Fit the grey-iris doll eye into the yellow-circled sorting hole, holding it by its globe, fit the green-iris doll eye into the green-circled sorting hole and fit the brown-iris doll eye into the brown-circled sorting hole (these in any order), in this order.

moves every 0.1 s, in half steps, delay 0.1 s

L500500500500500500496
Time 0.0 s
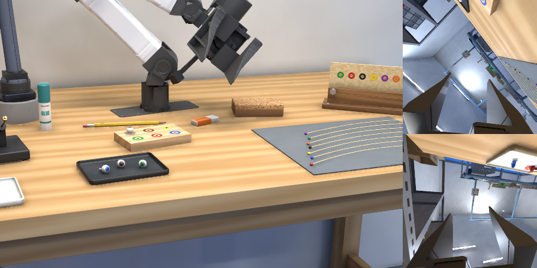C518 R377571489554515417577532556075 L507571583516513402574564521075

hold
L500500500500500502500
hold
hold
L512516489514496507460
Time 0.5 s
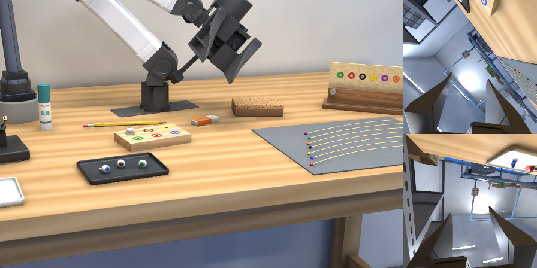C518 R377571489554515417577532556075 L507571583516514402573565521071

L520530479525490513460
L520536477531488522477
L507534478529490530500
L496526480526492535500
L486520483523494538500
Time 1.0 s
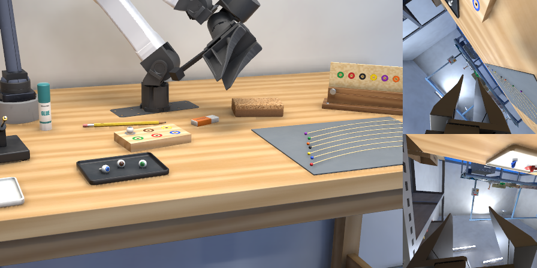C518 R377571489554515417577532556075 L510577578519534408561570538027

L480516484519494541500
L476514485517492541500
L474510483515492540500
L473508481515494540500
L471506482517494539500
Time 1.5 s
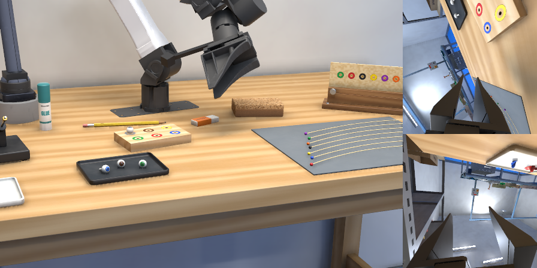C518 R377571489554515417577532556075 L505580574510552415534579552027

L470506484517494539500
L466506485519492539500
L464506485519492541500
L462506486519494539500
L460504484521494538500
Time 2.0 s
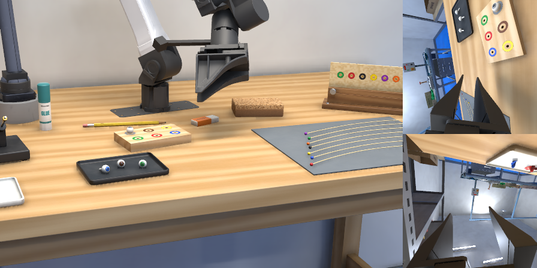C518 R377571489554515417577532556075 L498581570495564423505577564027

L460504484521494538500
L458504487523492538500
L457506489524494536500
L457506489524494534500
L457506489526494533500
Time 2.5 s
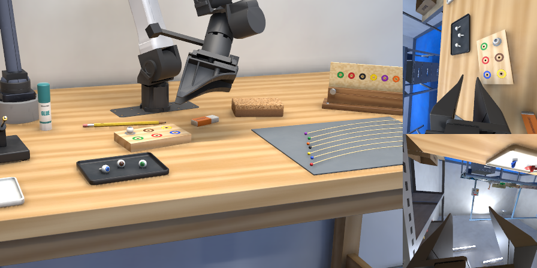C518 R377571489554515417577532556075 L488582567477573435480562576027

L455508490528492533500
L453508492530492532500
L452510494531492530500
L452510496533492528500
L452514498533492528500
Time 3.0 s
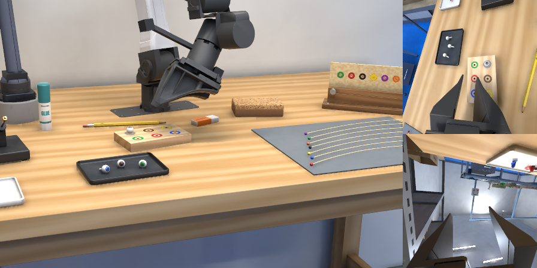C518 R377571489554515417577532556075 L477584565461578450462536585027

L453514500534492525500
L453516502536494523500
L462522502531494518500
L472526502523496513500
L482520502514496507500
